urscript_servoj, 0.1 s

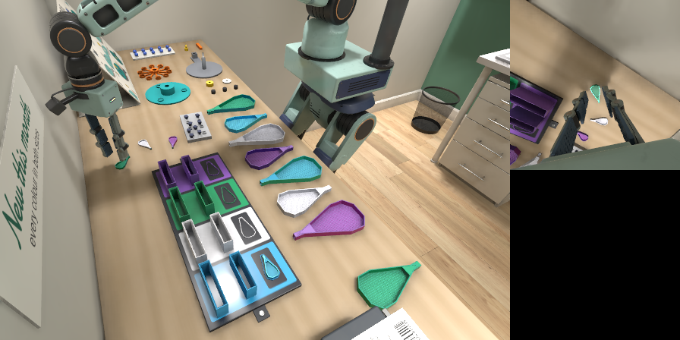R joints -10 64 -10 52 10 65 -45, 696 61 58, 0 0 -100, 72 -70 0, 35. Torso joints 351. Base. Camera 658 733 543, -35 -64 -68, -89 46 3
servoj([-0.1693, 1.1111, -0.1756, 0.9063, 0.1692, 1.1347, -0.7806])
rq_move(190)
set_torso([0.351])
set_base([0.000, 0.000, 0.0000])

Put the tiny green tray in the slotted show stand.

servoj([-0.1690, 1.1224, -0.1744, 0.9053, 0.1689, 1.1240, -0.7804])
set_base([0.000, 0.000, 0.0001])
